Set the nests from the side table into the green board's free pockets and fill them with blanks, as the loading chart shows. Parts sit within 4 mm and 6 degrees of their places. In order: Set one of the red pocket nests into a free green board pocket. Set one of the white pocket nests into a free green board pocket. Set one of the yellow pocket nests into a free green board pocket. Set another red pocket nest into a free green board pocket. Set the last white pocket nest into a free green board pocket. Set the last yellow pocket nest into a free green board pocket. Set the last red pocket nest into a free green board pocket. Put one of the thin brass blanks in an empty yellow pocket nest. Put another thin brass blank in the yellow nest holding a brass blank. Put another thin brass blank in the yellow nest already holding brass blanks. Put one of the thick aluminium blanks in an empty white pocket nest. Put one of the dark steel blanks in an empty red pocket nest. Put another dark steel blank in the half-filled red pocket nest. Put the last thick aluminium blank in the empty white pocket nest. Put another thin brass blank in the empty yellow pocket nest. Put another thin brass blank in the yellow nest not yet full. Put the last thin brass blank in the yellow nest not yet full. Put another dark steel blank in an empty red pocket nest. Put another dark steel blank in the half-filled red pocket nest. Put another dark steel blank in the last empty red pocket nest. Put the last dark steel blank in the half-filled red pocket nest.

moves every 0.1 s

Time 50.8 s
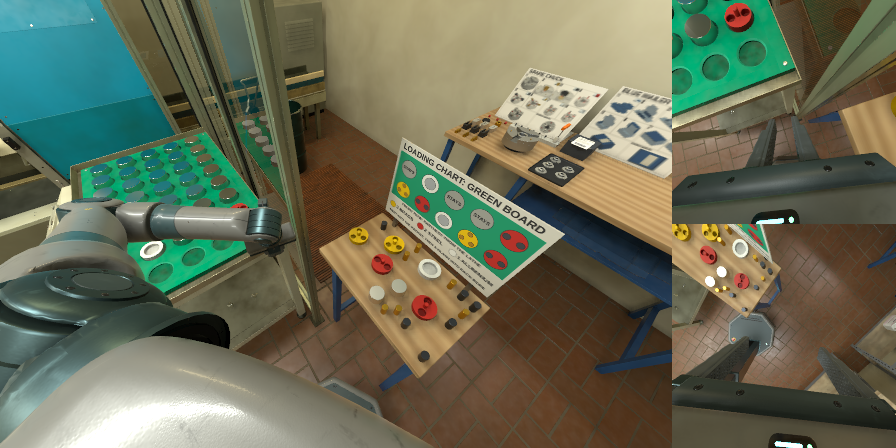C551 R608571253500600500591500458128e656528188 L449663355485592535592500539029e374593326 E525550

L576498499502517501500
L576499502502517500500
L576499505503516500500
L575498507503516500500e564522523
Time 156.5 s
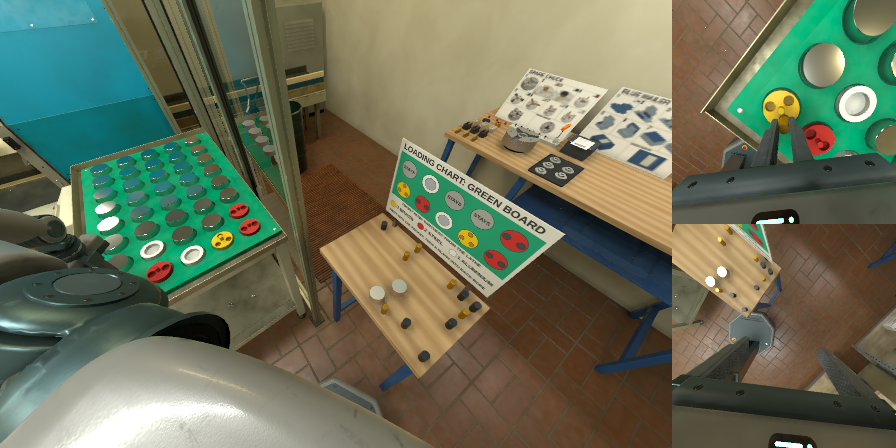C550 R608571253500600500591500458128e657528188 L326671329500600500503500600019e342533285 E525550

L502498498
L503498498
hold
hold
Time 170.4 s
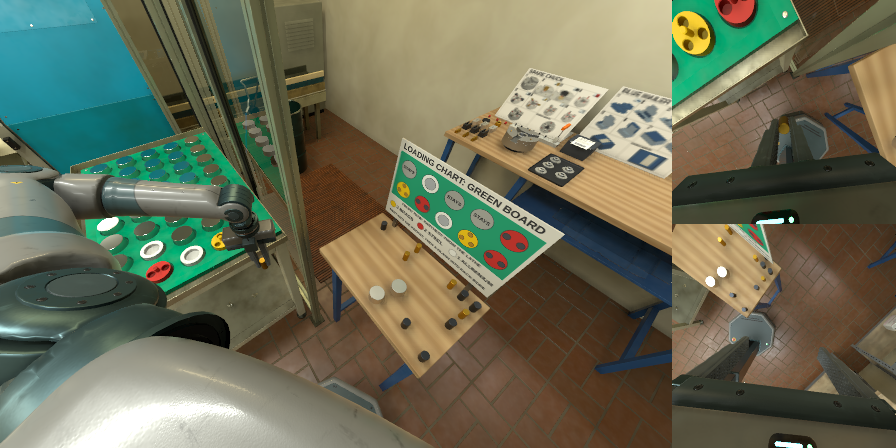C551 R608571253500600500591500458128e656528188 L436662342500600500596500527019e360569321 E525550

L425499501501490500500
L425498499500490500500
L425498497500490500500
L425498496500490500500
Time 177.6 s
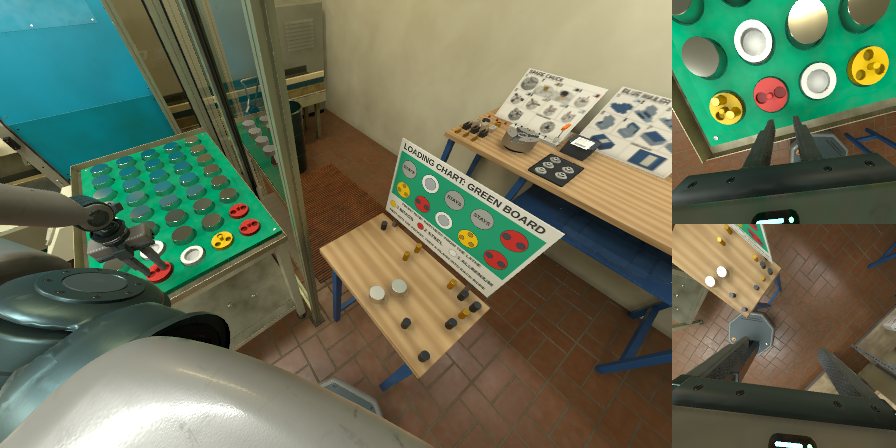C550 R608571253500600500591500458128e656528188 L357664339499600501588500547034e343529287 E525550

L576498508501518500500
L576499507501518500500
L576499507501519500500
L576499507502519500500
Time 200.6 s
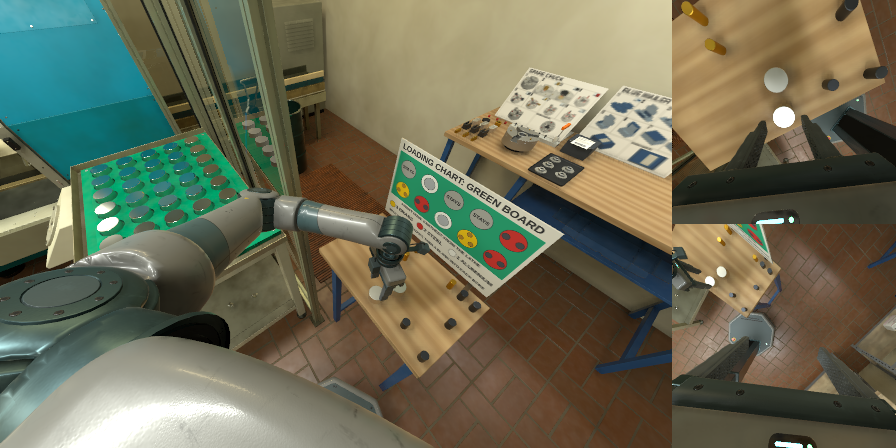C551 R607571253500600500591500458128e655528187 L529670326500600500525500403064e447606348 E525550

L498519500
L498524500
L499526500
L499525499
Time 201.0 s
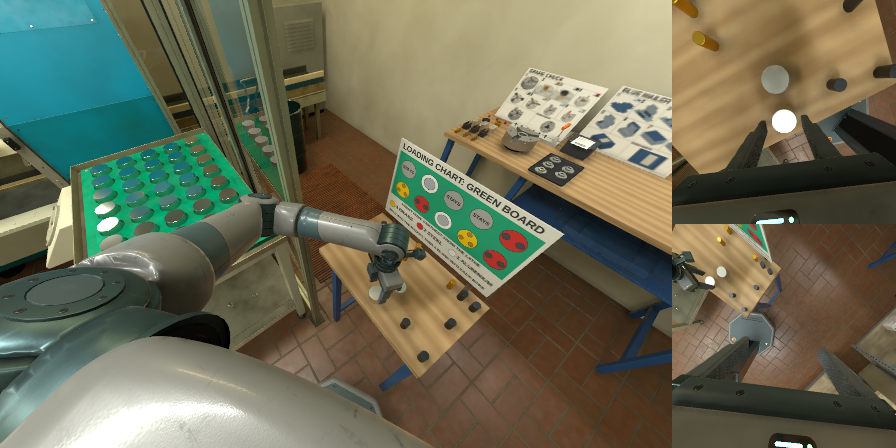C551 R607571253500600500591500458128e655528187 L529679326500600500525500403064e447609347 E525550

L499521499
L499516500
L499511500
L498507499
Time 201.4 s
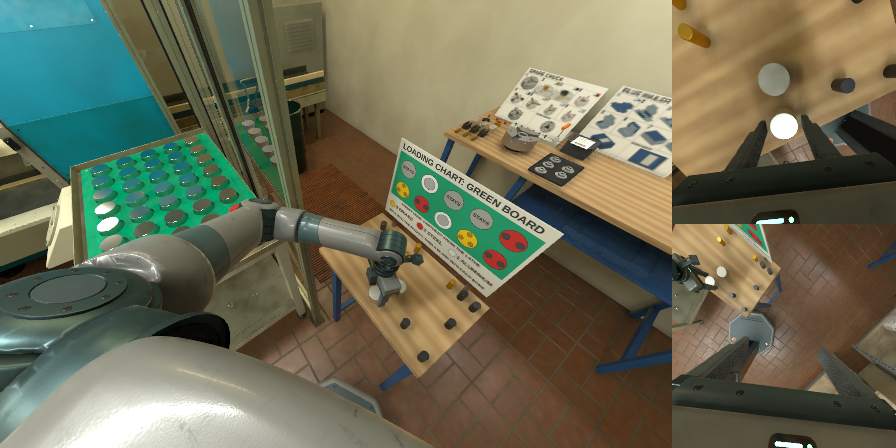C551 R607571253500600500591500458128e655528188 L529684326500600500525500403064e446611345 E525550

hold
hold
hold
L499499500500500500460
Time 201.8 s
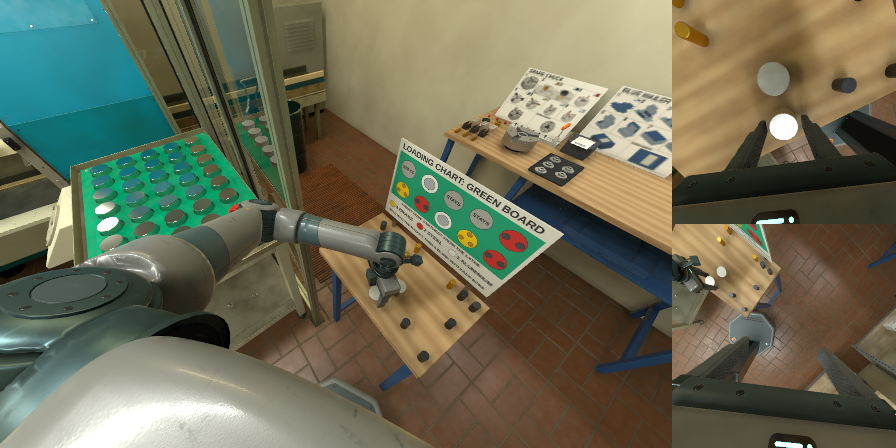C551 R607571253500600500591500458128e655528188 L529685326500600500525500403058e446612345 E525550

L499499500500500500460
L499499500500500500460
L499499500500500500490
L499498500500500500490
L499495500500500500490e502495503
L499489499
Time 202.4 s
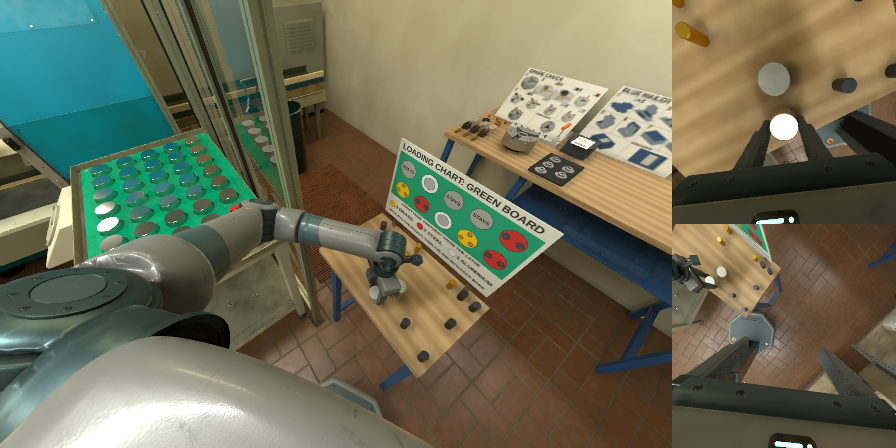C551 R607571253500600500591500458128e655528187 L529684326500600500525500403049e446612345 E525550

L499480499
L499473499
L499467499
L498466500
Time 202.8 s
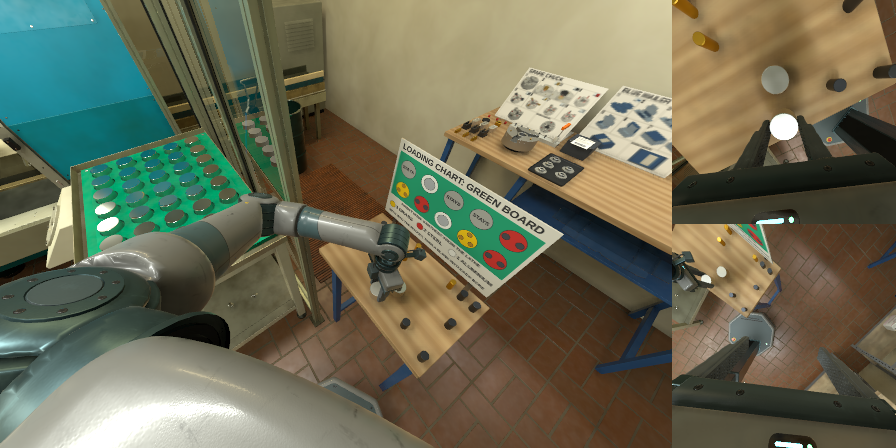C551 R607571253500600500591500458128e655528187 L529676326500600500525500403049e447608347 E525550

L498471499
L498478500
L499486499
hold
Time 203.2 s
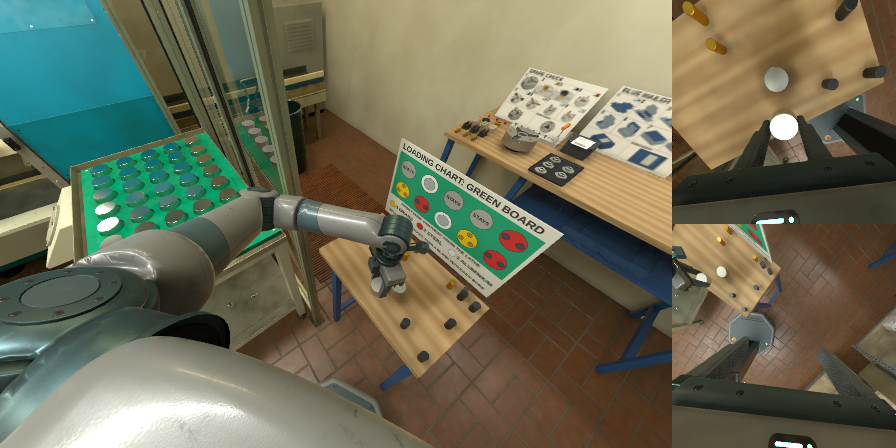C551 R607571253500600500591500458128e655528187 L529670326500600500525500403049e447605349 E525550

hold
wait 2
L498494500
L495489500
L487483502500499500500
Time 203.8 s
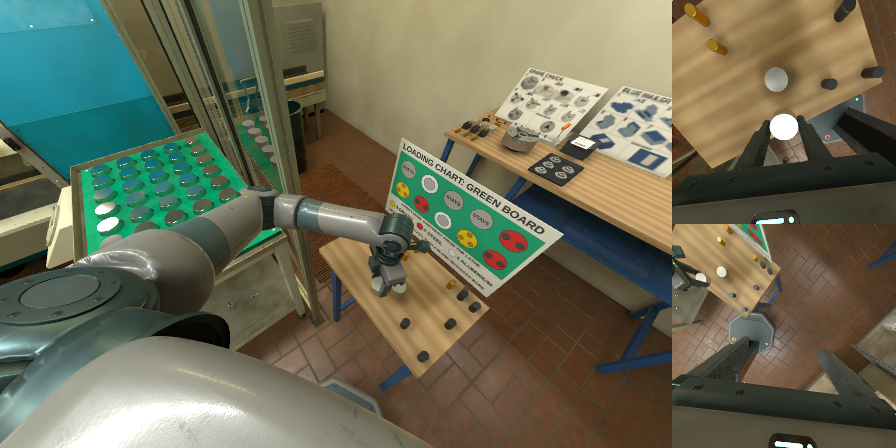C551 R607571253500600500591500458128e655528187 L529668326500600500525500403049e447605349 E525550

L476479504500498500500
L460480507500493500500
L446485510500489500500
L435491512500485500500
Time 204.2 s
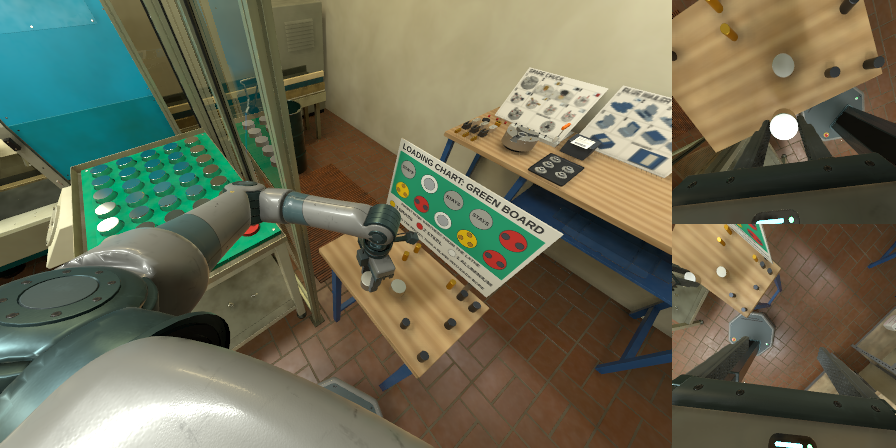C551 R607571253500600500591500458128e655528187 L519662328500600500531500405049e437602351 E525550

L429495513500482500500e427489494
L426498513500480500500e424486490
L426499513500479500500e423482486
L426499513500479500500
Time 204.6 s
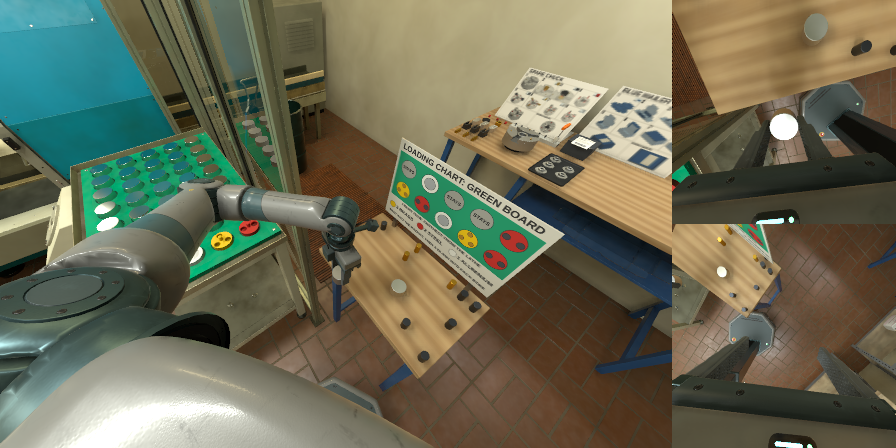C551 R607571253500600500591500458128e656528187 L499661332501600500547500412049e413598348 E525550

L426499512500478501500
L426499512500477501500
L426499512500477501500
L426499512500477500500
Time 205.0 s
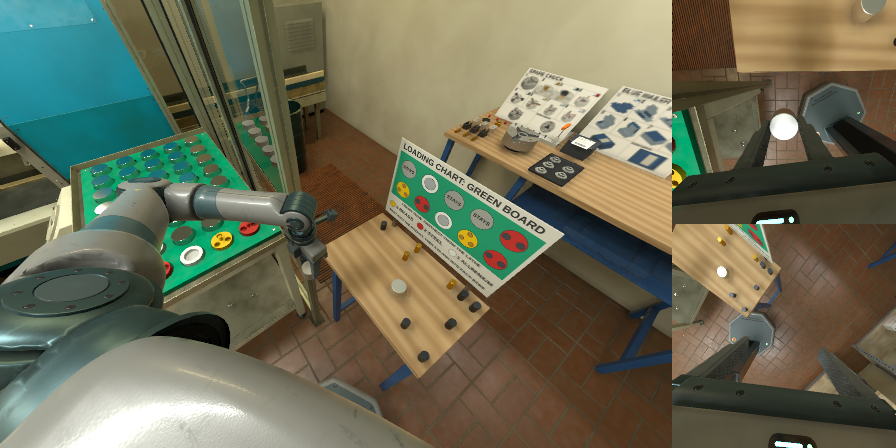C551 R607571253500600500591500458128e656528187 L476661336500600500567500426049e388590339 E525550

L426499511500476500500
L425499511500476500500
L426498512500475500500
L426498513500475500500
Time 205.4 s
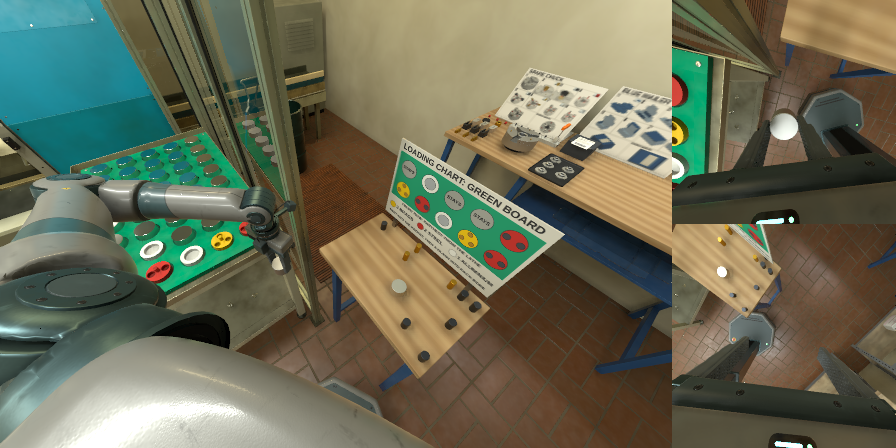C551 R608571253500600500591500458128e656528187 L450662341500600500586500450049e367577327 E525550

L427498514500475500500
L427499514500475501500
L427498514500475501500
L427498514501475501500
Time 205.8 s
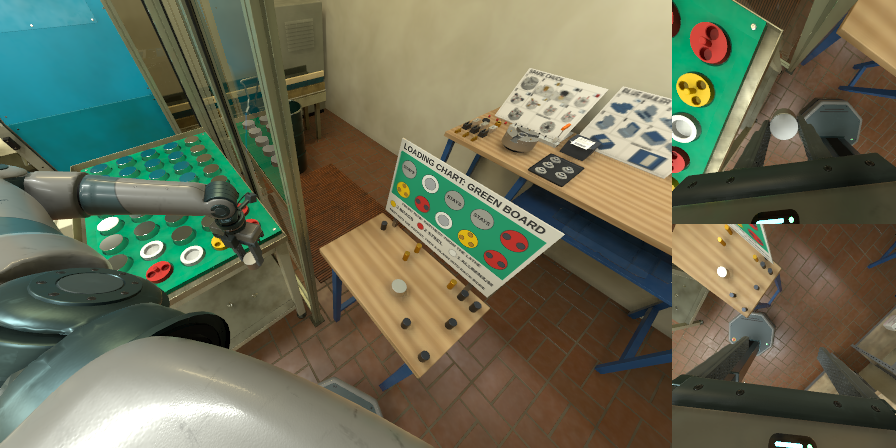C551 R608571253500600500591500458128e656528188 L429662345500600499596500472049e354562314 E525550

L427498514501475500500
L427498515501475500500
L427498515500475500500
L427498515500475501500
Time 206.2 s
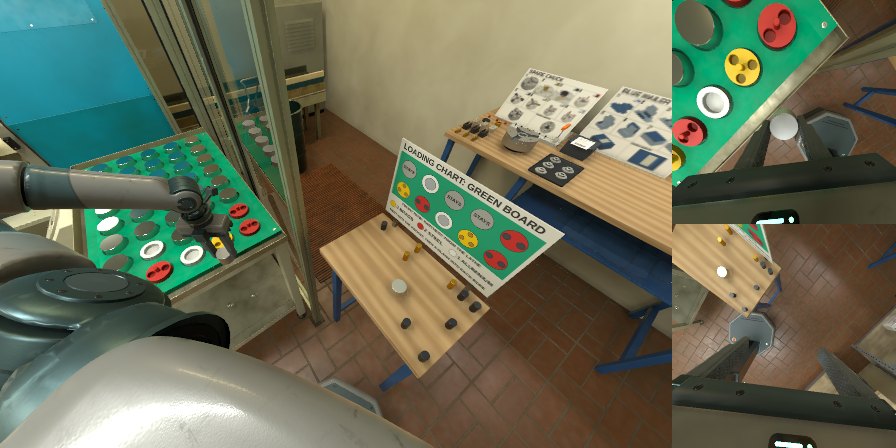C550 R608571253500600500591500458128e656528188 L403662351500600500600500504049e348548305 E525550

L427498515500476501500e492477481
L427498515501476501500e493482482
L427498515501477500500
L427498515501477500500
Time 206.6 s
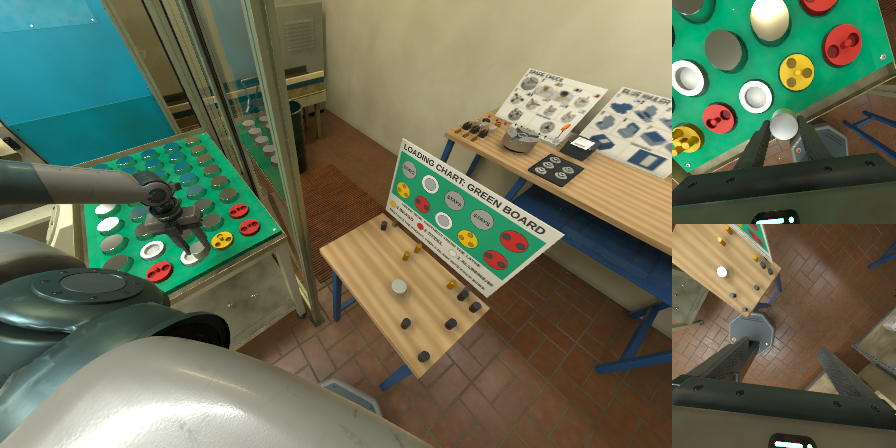C551 R608571253500600500591500458128e656528188 L380662356500600500595500530049e346542298 E525550

L427498515501477501500
L427498515500478501500
L427498515500479501500
L427498515500480501500
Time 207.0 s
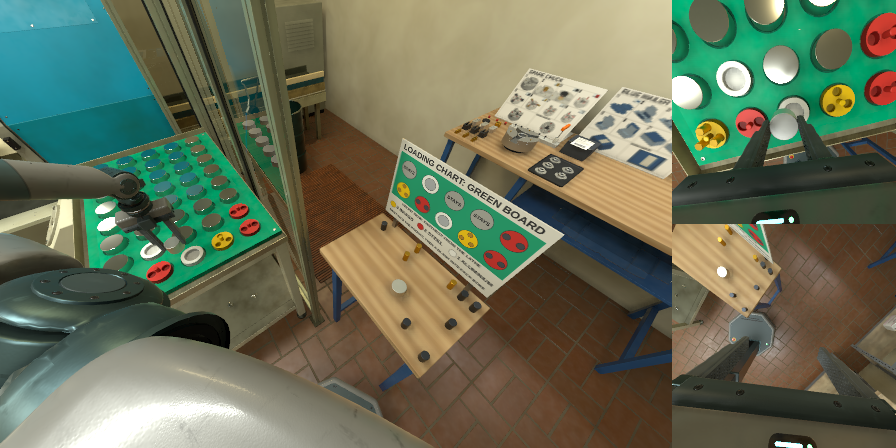C550 R608571253500600500591500458128e657528188 L356662361500600500585500553049e345540297 E525550

L428499515501480501500
L432502514501482501500
L439507512501485501500
L452515509500490501500
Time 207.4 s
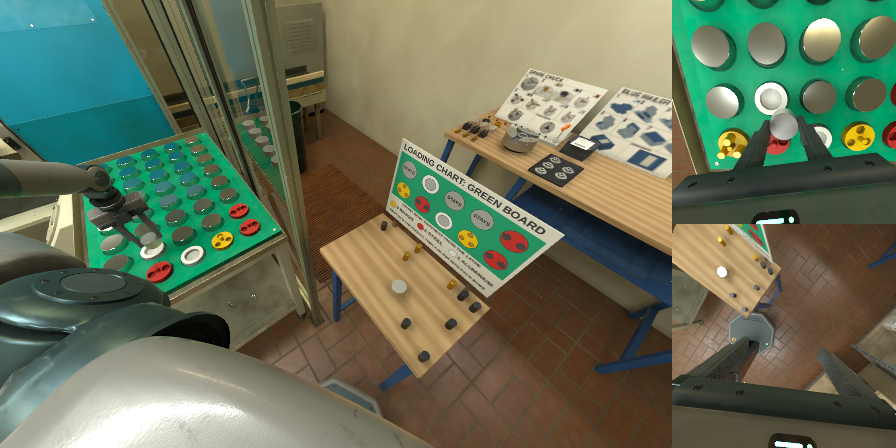C550 R608571253500600500591500458128e657528188 L334663366501600500572500569049e346544300 E525550

L466520507
L481520503
L492517501
L497510499
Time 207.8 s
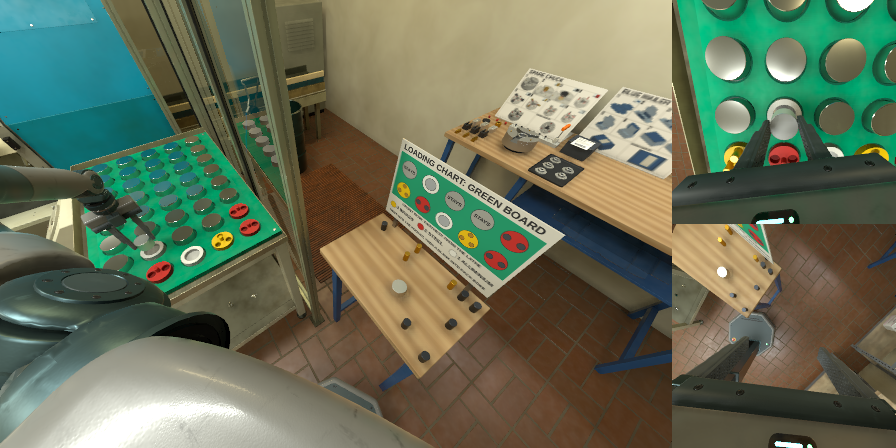C551 R608571253500600500591500458128e657528187 L325670368500600500569500573049e348551304 E525550

hold
hold
hold
hold
hold
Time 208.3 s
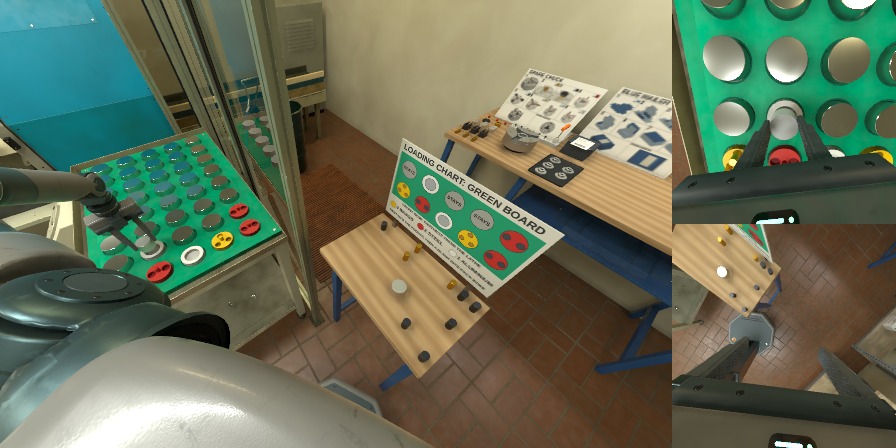C551 R608571253500600500591500458128e657528188 L325671368500600500569500572049e349552305 E525550

hold
L502497498
L503497498
hold
hold
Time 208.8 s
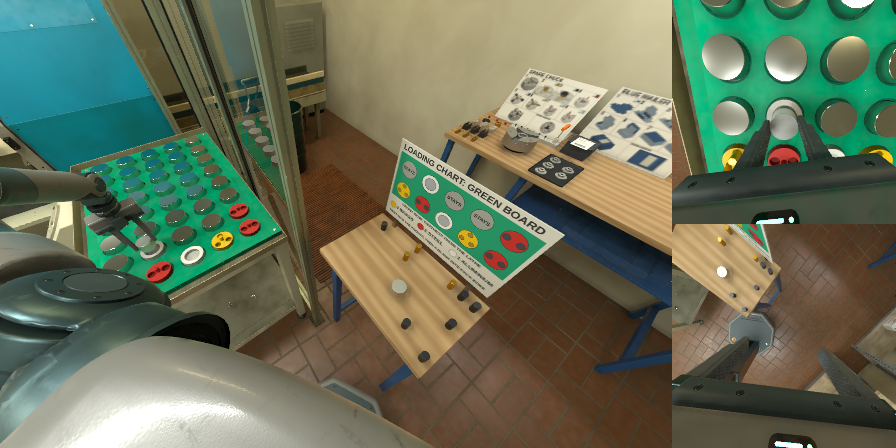C551 R608571253500600500591500458128e657528188 L325671368500600500569500572049e348552305 E525550

hold
L501500499
L501503499
L501505499
L500506499
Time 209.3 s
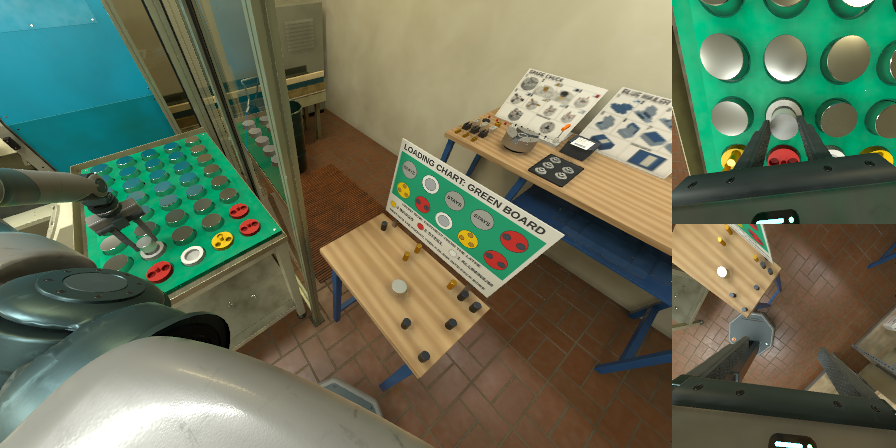C551 R608571253500600500591500458128e657528188 L326672368500600500569500572049e349553305 E525550

L500505499
L501504499
L501504499
L500504498
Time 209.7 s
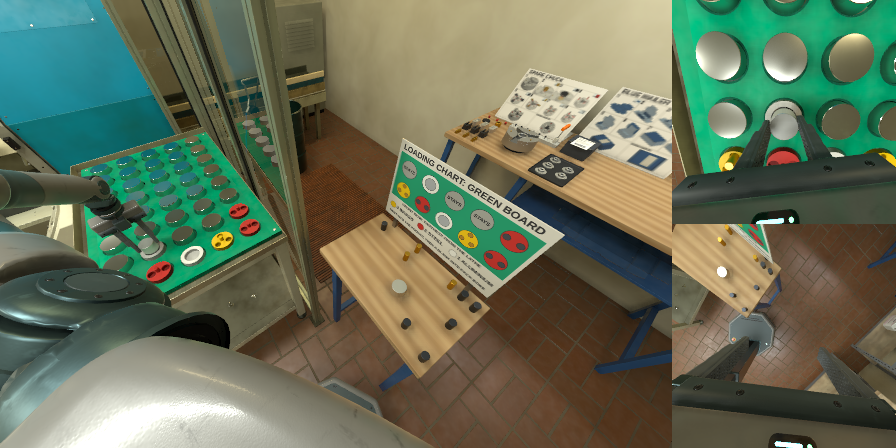C551 R608571253500600500591500458128e657528188 L326674368500600500569500572049e349554306 E525550

L500504498
L500505498
L501506499
L501506499
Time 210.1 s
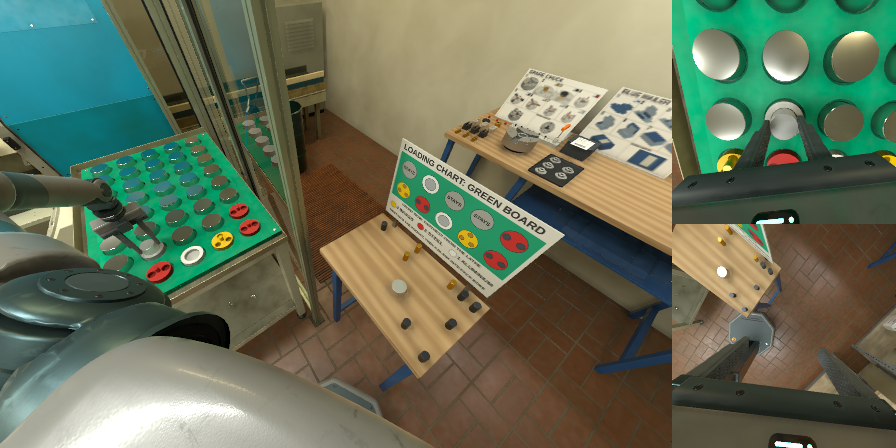C551 R608571253500600500591500458128e657528188 L325677368500600500569500572049e350556307 E525550

L501506499
L501505499
hold
hold
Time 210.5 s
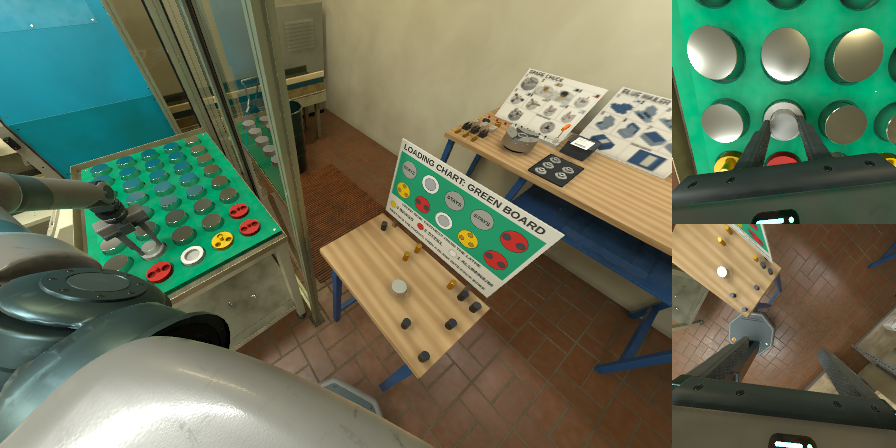C551 R608571253500600500591500458128e657528188 L325679368500600500569500573049e350557307 E525550

hold
L500500499500500499500
hold
hold
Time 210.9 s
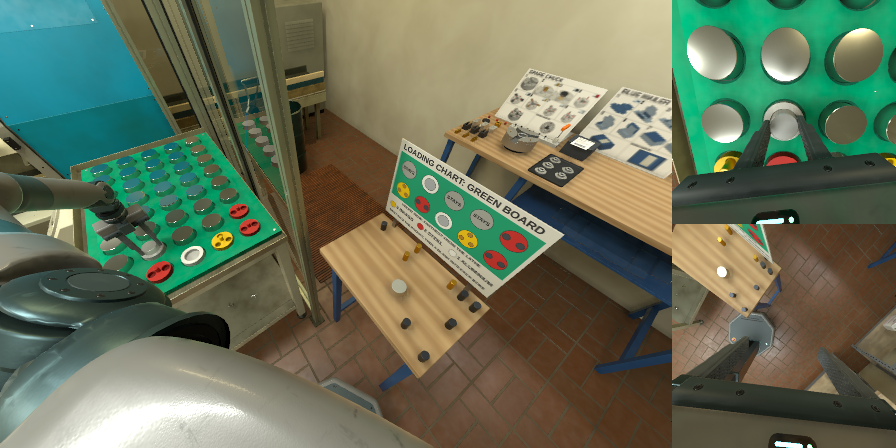C550 R608571253500600500591500458128e656528188 L325679368500600500569500572049e350557308 E525550

hold
hold
L500501499500500500514
L500501499500500500509
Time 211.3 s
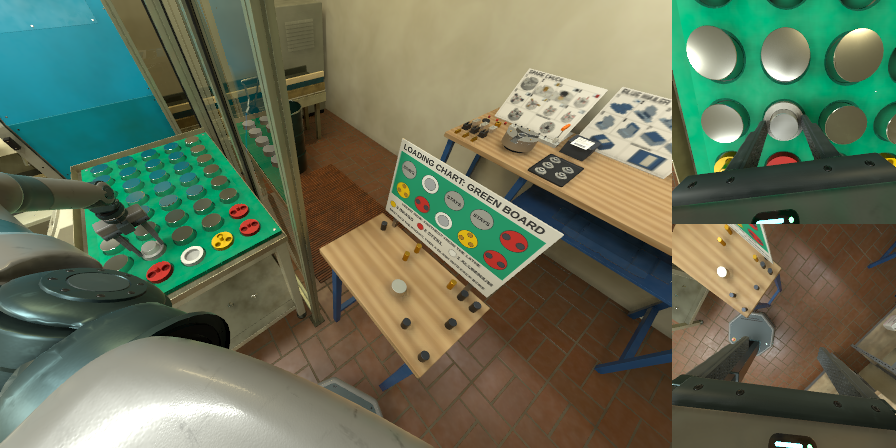C550 R608571253500600500591500458128e656528188 L325679368500600500569500572063e350557308 E525550

hold
hold
L501495498
L501491498
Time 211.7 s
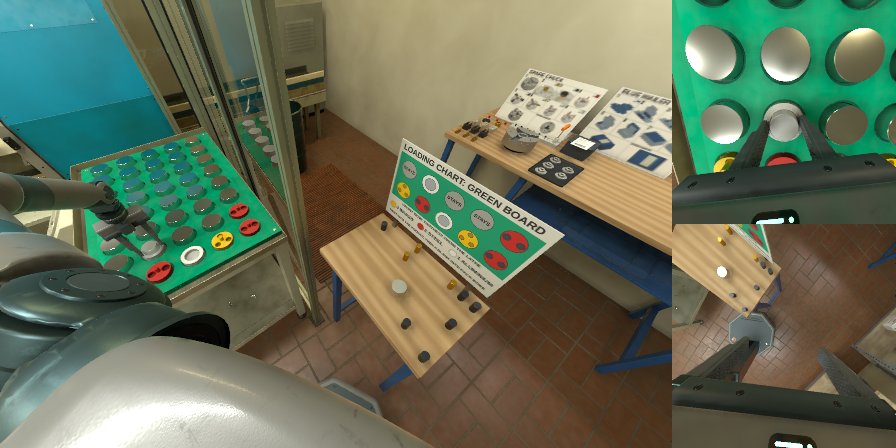C551 R608571253500600500591500458128e657528188 L325679368500600500569500572058e350558308 E525550

L501482498
L501473499
L507467498
L516467495
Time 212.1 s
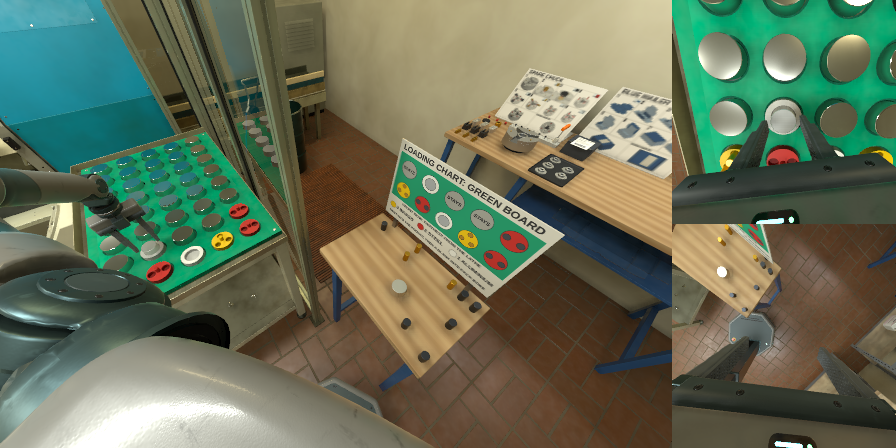C551 R608571253500600500591500458128e657528188 L326671368500600500569500573058e349553305 E525550

L530472492500501500500
L545479488500503500500
L559486486500505500500
L568492484500506499500
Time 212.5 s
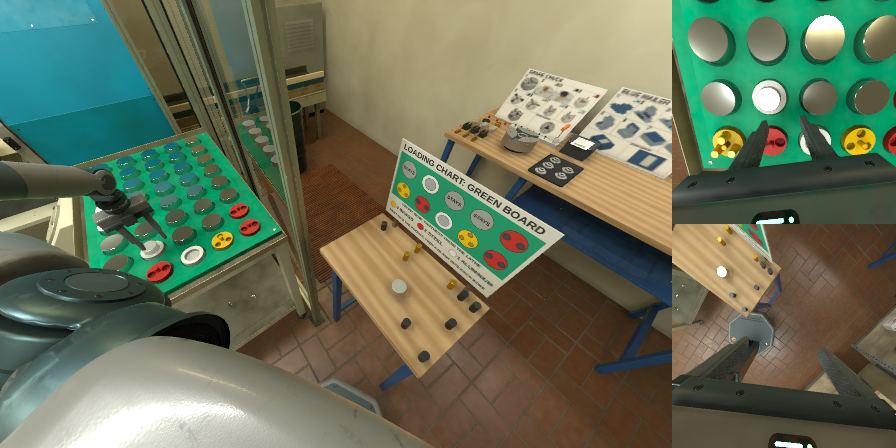C550 R608571253500600500591500458128e657528188 L341665365499600500571501570058e346544300 E525550

L572496484500507499480e497491491
L573497483500508499500
L574498483500508499500
L574498483500508499500
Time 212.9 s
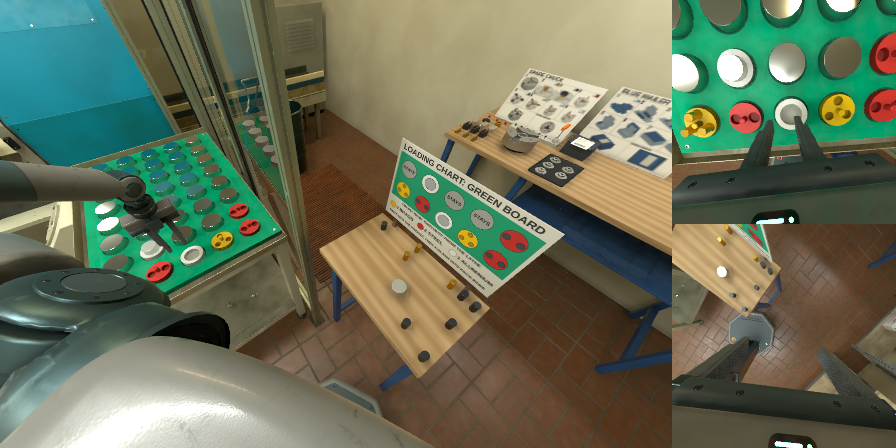C550 R608571253500600500591500458128e656528188 L364664360500600500577500564038e346541298 E525550

L574499483500508499500
L575499483500508499500
L574499482500508500500
L574498483500509500500
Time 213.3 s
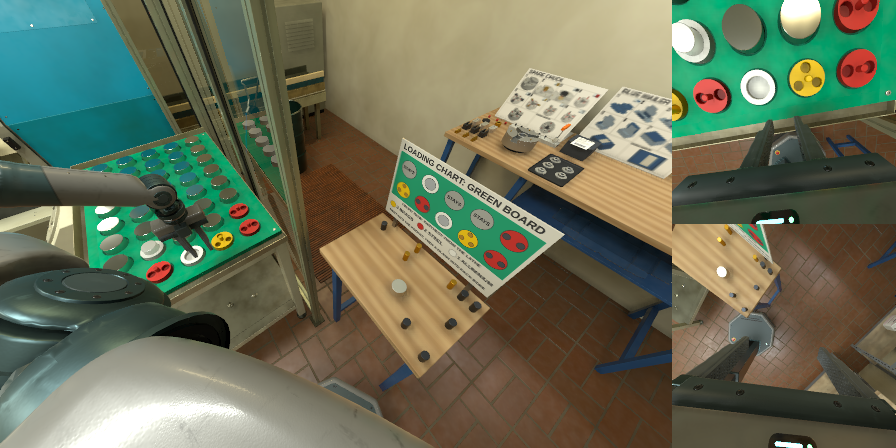C550 R608571253500600500591500458128e656528188 L385664356500600500582500558038e346544301 E525550

L574499483500509499500
L574498484500509499500
L574499483500509499500
L574499483500509500500
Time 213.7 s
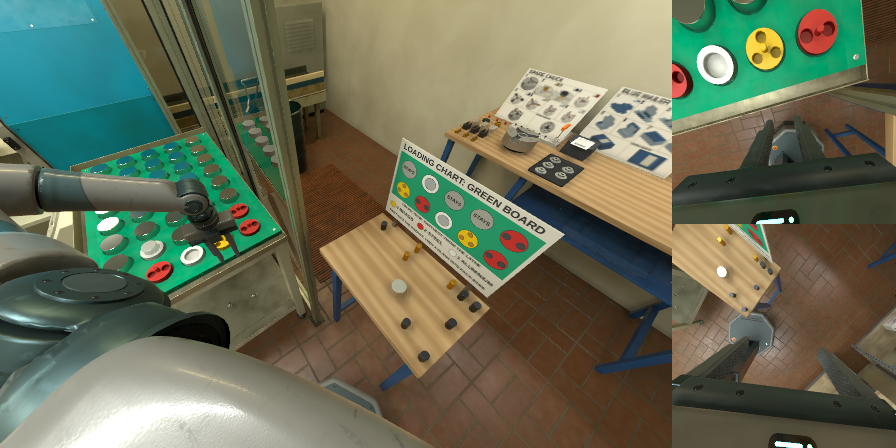C550 R608571253500600500591500458128e656528188 L412664350500600500588500548038e350553308 E525550

L573499483500509500500
L574499483500509500500
L573499483500509499500e533545536
L574498483500509499500
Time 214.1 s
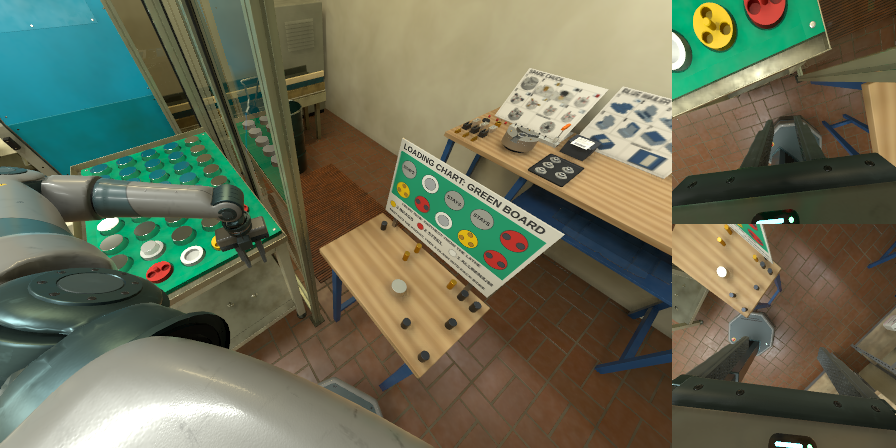C551 R608571253500600500591500458128e656528188 L435664345500600500592500539038e358568318 E525550

L574498484500510499500
L574499484500510500500
L574499483500510500500
L573499483501509500500e563544537
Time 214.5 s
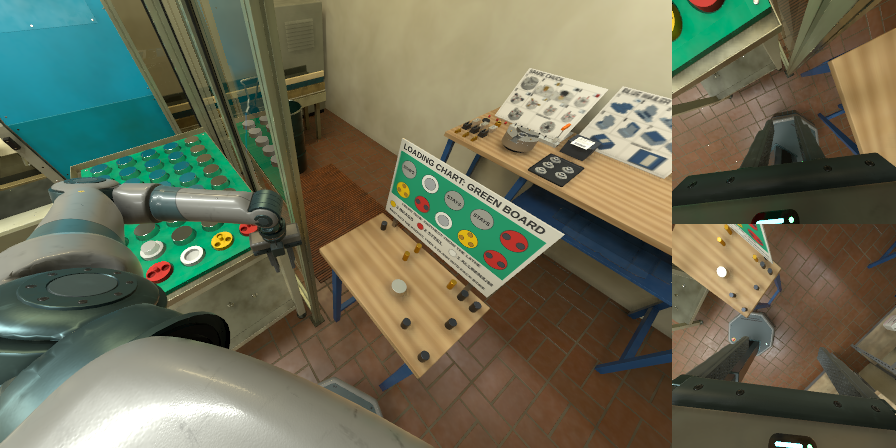C551 R608571253500600500591500458128e656528188 L459664340500600500596500529038e373583330 E525550

L573498481501509500500e567540535
L571499478500509500500e571537532
L570499474500509500500e574536527
L569499470500509500500e575533523
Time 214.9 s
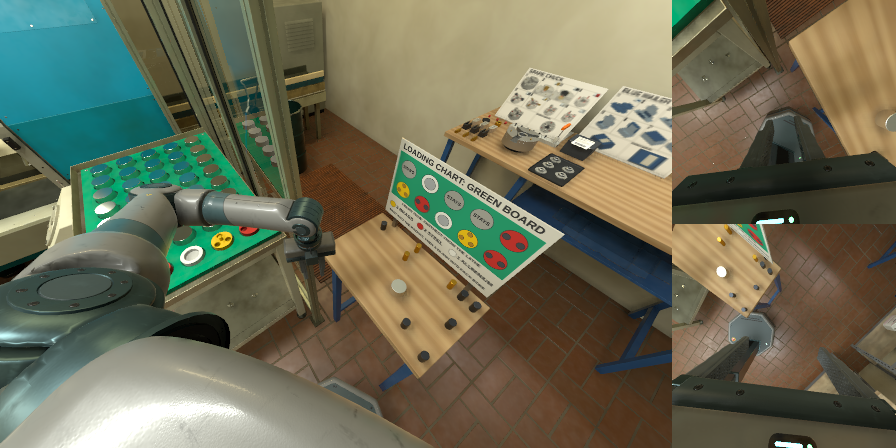C551 R607571253500600500591500458128e656528188 L482664333500600500598500519038e395595341 E525550

L568499467500509499500
L566499464500509499500
L564499462500509499500
L563498459500509500500e581521506
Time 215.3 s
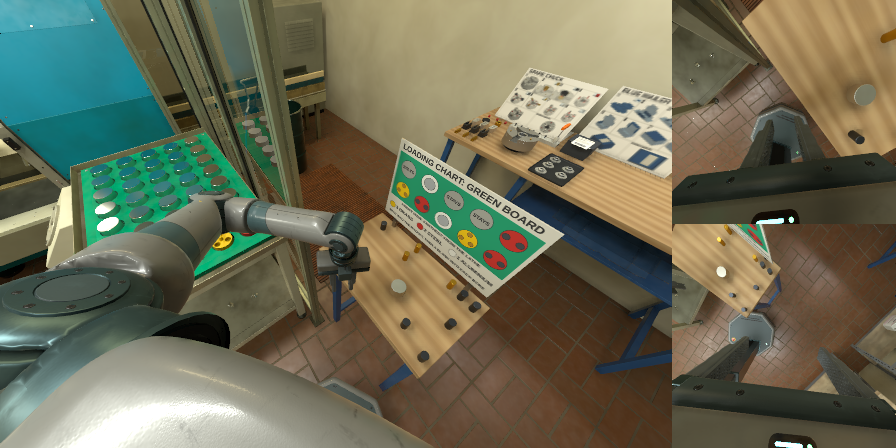C551 R607571253500600500591500458128e656528187 L503664322500600500600500509038e419605345 E525550

L562498457500509500500e583508508
L561499456500509500500e584500507
L560499456500508499500e584490506
L559499455500508499500e582493499
